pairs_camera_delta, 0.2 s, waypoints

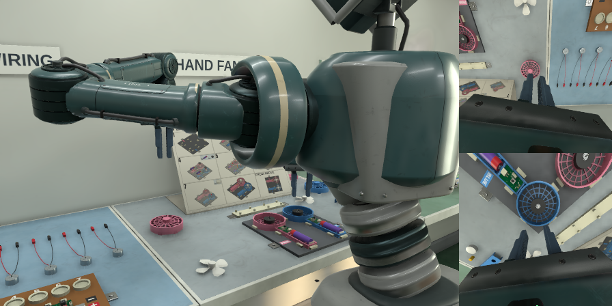R 221 121 1099, -1 98 20, -100 -1 -1, 32. L -161 0 878, -1 98 22, -95 6 -30, 12. Base. Camera 417, 1 -98 -21

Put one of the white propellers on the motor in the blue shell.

R: position x=+30 y=-19 z=+88 rotation rx=+0.0 ry=+3.9 rz=+0.8 | L: position x=+0 y=+0 z=+0 | base forward=+0 left=+0 turn_left=+0.0
